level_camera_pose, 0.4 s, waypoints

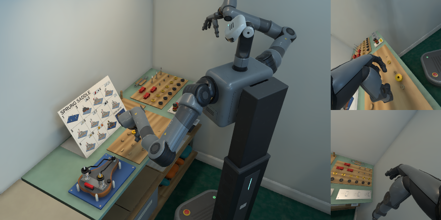R 299 787 1777, 0 100 0, -54 0 84, 96, tips 17 -13 122, 29 106 123, 6 107 125, -18 107 121. L -91 1207 1286, 2 100 -2, -48 -1 -88, 19, tips 17 -21 107, 26 -71 109, 6 -44 75, -13 -40 66. Base. Camera 1287, 2 62 79, 100 -3 0
R575697694500600500446500584096t500500500i500500500m500500500r500500500 L477802571502600498452499412019t500500500i500500500m500500500r500500500 B500500500

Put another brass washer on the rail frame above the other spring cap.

L491811596501600499452499412019
